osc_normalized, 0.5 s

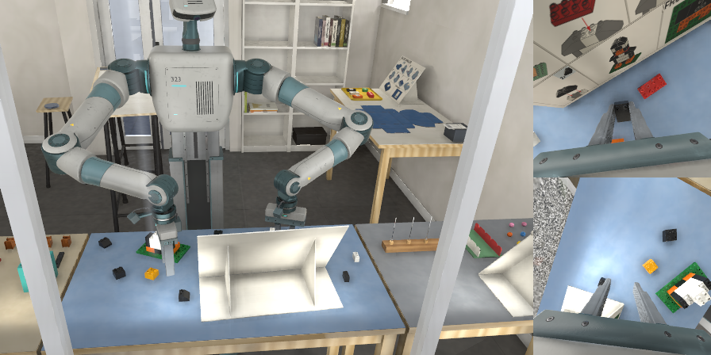R 630 -90 95, -2 0 -100, -97 -22 2, 52. L 511 288 34, 1 0 -100, -36 -93 0, 31. Base. Camera 1714 17 934, -88 15 -45, 15 99 3

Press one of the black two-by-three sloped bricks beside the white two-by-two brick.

[0.246, 0.050, -0.045, 0.003, 0.006, 0.398, 0.19, -0.071, -0.458, 0.240, 0.009, -0.004, -0.535, 1.00, 0.000, 0.000, 0.000]
